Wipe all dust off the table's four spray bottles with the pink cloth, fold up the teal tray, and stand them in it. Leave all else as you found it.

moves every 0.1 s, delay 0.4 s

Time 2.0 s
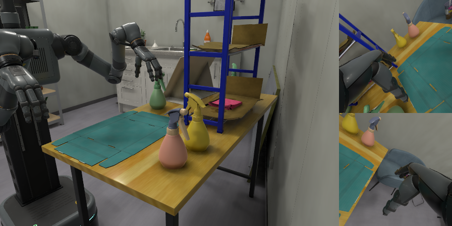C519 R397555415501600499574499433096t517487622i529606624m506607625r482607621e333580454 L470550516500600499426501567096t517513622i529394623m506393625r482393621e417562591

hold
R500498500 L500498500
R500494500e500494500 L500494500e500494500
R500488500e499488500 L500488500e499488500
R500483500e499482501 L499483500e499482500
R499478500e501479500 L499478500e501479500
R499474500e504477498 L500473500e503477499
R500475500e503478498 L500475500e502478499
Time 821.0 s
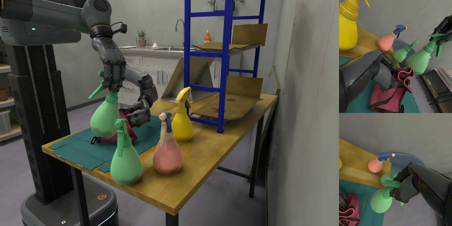C519 R461540425486599507561514422011t516529623i524558626m506555625r487550619e366478407 L456577457427518433431483571002t514472623i523453624m506452625r488455620e420541574

R545515524503495487500t505536484m500490495r500495497e524515521 L490499509500499501500
R536518520502496489500e518516519 L490499509
R524522514502498492500e513516516 L490500510500499500500
R512522507 L490499510500499500500
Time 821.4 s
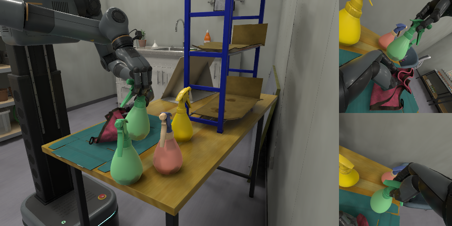C519 R481546435502599511570507429011t516529623i524558626m506555625r487550619e377485414 L452578462428517432430482569002t514472623i523453624m506452625r488455620e416541579

R503519503 L491499509500499501500
R499513501500500499500 L494499505
R499508501r500496498
R500506500 L499500500
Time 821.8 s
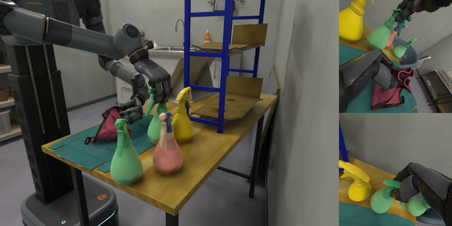C519 R493555441511598514573501432011t517529623i524558626m506555625r487550619e383491421 L448577466429517431429482568002t514472623i523453624m506452625r488455620e411541584

R500504501
hold
hold
R500503500
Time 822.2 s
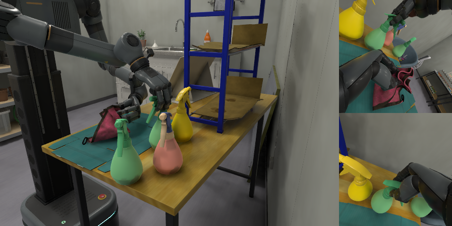C519 R493559441512598514573500432011t517529623i524558626m506555624r487550618e383494423 L446577467430516431429481568002t514472623i523453624m506452625r488455620e410541585

L501500500
hold
hold
L501501500
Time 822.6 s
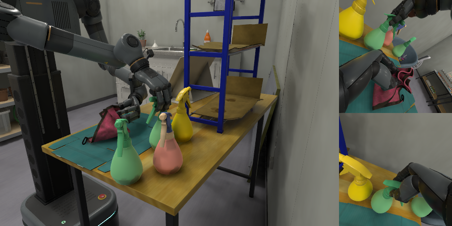C519 R492559441513598514573500432011t517529623i524558626m506555624r487550618e383494423 L446577467430516431429481568002t514472623i523453624m506452625r488455620e410541585

hold
hold
hold
R500500500500500500500
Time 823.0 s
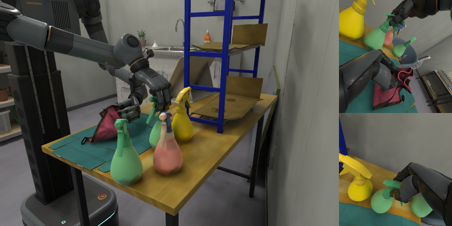C519 R492559441513598514573500432011t517529623i524558626m506555624r487550618e383494423 L446577467430516431429481568002t514472623i523453624m506452625r488455620e410541585

hold
R501500500
Rr500497499
R500499500
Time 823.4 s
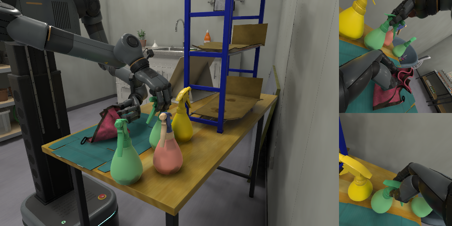C519 R492559441513598514573500432011t517529623i524558626m506555624r487550618e383494423 L446577467430516431429481568002t514472623i523453624m506452625r488455620e410541585

hold
hold
hold
hold
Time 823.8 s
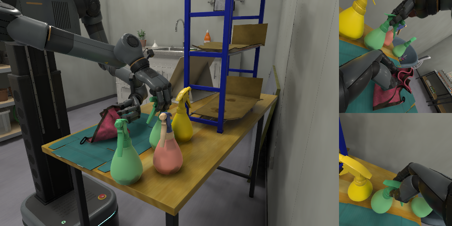C519 R492559441513598514573500432011t517529623i524558626m506555624r487550619e383494423 L447577467430516431429481568002t514472623i523453624m506452625r488455620e410541585

R500500500t502521493i499487495m500494497r500498499
Rt500502500i500499500m500499500r500499500
Rt500499500i500501500m500501500r500501500
Rt500499500i500502500m500502500r500502500
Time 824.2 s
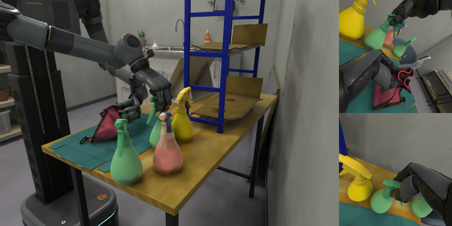C519 R493559441513598514573500432011t517529623i524558626m506555624r487550619e383494423 L447577467430516431429481568002t514472623i523453624m506452625r488455620e410541585

Rt500499499i500502499m500502499r500503500
Rt500499500i500503500m500503500r500503500
Rt500495499i501509499m500509500r499509501 L500500500
Rt500490499i501513499m500514500r499514501
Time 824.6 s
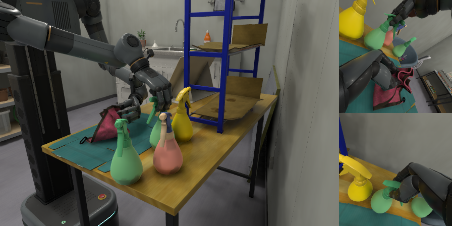C519 R493559441513598514573500432015t517526624i525559626m506556625r487551619e383494423 L447577467430516431429481568002t514472623i523453624m506452625r488455620e410541585

Rt500487499i501513499m500514500r498518502
Ri501508500r499514501
Rt500498501r499509501
Rt500504501m500502500
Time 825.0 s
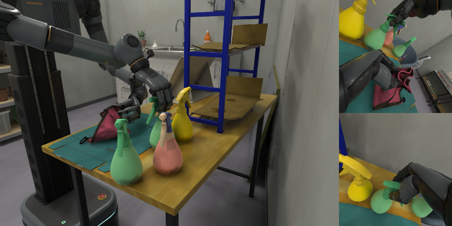C519 R493559441513598514573500432025t517523623i525565625m506563624r486557620e383494423 L447577467430516431429481568002t514472623i523453624m506452625r488455620e410541585

R499499501t500506501
R499496501t500505500
R500490500
R501481500
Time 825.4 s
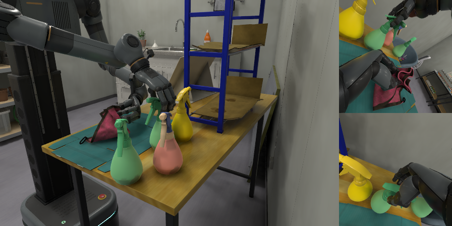C519 R493559441513598514573500432045t517513623i526575625m506574625r485574621e383494423 L447577467430516431429481568002t514472623i523453624m506452625r488455620e410541585

R500474500
R500470499
R500475500
R500487500
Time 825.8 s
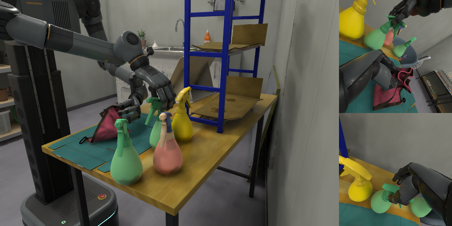C519 R493555441513598514573500432040t517518623i526575625m506575625r485575621e383492422 L447577467430516431429481568002t514472623i523453624m506452625r488455620e410541585

hold
hold
R508492496498496506500t500497500i500503500m500503500r500504500
R516482491495491510500t500491500i501509500m500509500r499509500e522477513
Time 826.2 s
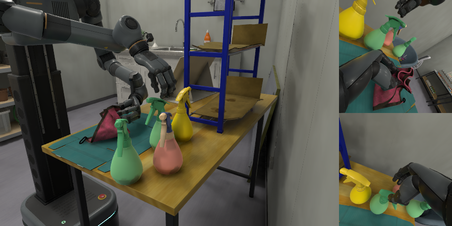C519 R492545441513598514573500432040t517518623i526575625m506575625r485575621e382488420 L447577467430516431429481568002t514472623i523453624m506452625r488455620e410541585

R522472482493485510500t500488500i501511500m500512500r499512500
R523470472492480509500
R518475462490478512500
R509486456490477514500
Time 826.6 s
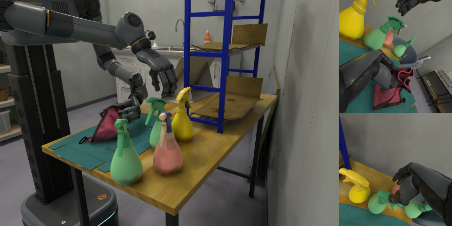C519 R495542439504599511577504436046t517516624i526579625m506578625r485579621e387484422 L446577467430516431429481568002t514472623i523453624m506452625r488455620e410541585

R498503457497478508500
R490517462505481499500
R486522468506486490500
R486519476504492485500
